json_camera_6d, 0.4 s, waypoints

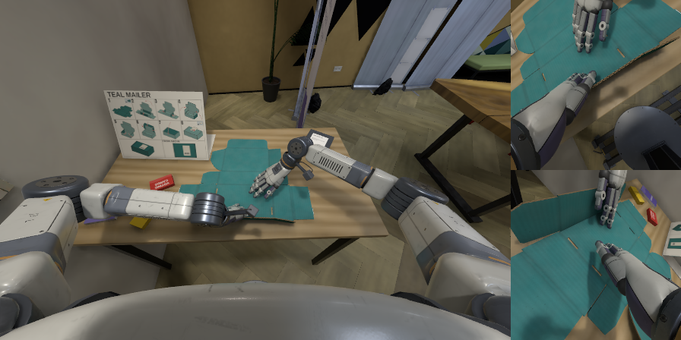R 91 83 719, 16 61 78, -95 31 -4, 31, tips 55 104 74, 27 143 97, -1 156 99, -18 145 97, -40 123 85. L -63 218 582, 13 88 45, -8 46 -88, 34, tips 55 -104 75, 27 -143 97, 5 -162 90, -19 -150 91, -40 -123 85. Base. Head 0 52. Camera 1401, 0 -62 -79
{"right": {"position": [0.091, 0.083, 0.719], "rotation": [0.267, 0.732, -0.627, -0.950, 0.309, -0.044], "gripper": 0.031, "thumb": [0.055, 0.104, 0.074], "index": [0.027, 0.143, 0.097], "middle": [-0.001, 0.156, 0.099], "ring": [-0.018, 0.145, 0.097], "little": [-0.040, 0.123, 0.085]}, "left": {"position": [-0.063, 0.218, 0.582], "rotation": [0.988, -0.083, -0.129, -0.077, 0.462, -0.884], "gripper": 0.034, "thumb": [0.055, -0.104, 0.075], "index": [0.027, -0.143, 0.097], "middle": [0.005, -0.162, 0.090], "ring": [-0.019, -0.150, 0.091], "little": [-0.040, -0.123, 0.085]}, "base": [0.000, 0.000, 0.000], "head": [0.001, 0.907]}

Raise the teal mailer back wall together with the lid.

{"right": {"position": [0.097, 0.099, 0.729], "rotation": [0.306, 0.692, -0.654, -0.911, 0.412, 0.009], "gripper": 0.016, "thumb": [0.055, 0.104, 0.075], "index": [0.027, 0.143, 0.097], "middle": [0.017, 0.126, 0.123], "ring": [-0.017, 0.145, 0.098], "little": [-0.040, 0.122, 0.085]}, "left": {"position": [-0.065, 0.233, 0.585], "rotation": [0.989, -0.097, -0.112, -0.071, 0.354, -0.933], "gripper": 0.018, "thumb": [0.055, -0.104, 0.075], "index": [0.027, -0.144, 0.097], "middle": [-0.002, -0.133, 0.119], "ring": [-0.018, -0.139, 0.104], "little": [-0.040, -0.123, 0.086]}, "base": [0.000, 0.000, 0.000], "head": [0.001, 0.907]}
